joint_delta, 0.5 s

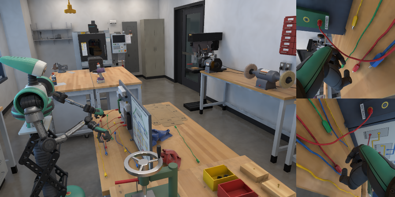R joints 7 15 -30 107 -31 -85 21, 458 -206 38, 3 -55 -83, 100 -4 6, 7, tips 18 31 106, 18 63 108, 6 43 74, -10 40 66, -22 40 60. L joints 30 51 -59 109 -3 -85 45, 466 307 41, 5 62 -78, -100 -1 -6, 7, tips 18 -31 107, 18 -63 108, 6 -43 74, -10 -40 66, -22 -39 59. Torso joints 382. Base. Camera 374 -1691 854, 27 91 -31, 96 -29 -4

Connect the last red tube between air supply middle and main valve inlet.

R502495502492497498507501t500500500i500500500m500500499r500500500l500500500 L500485496489491494504499t500500500i500500500m500500500r500500500l500500500 B500500500
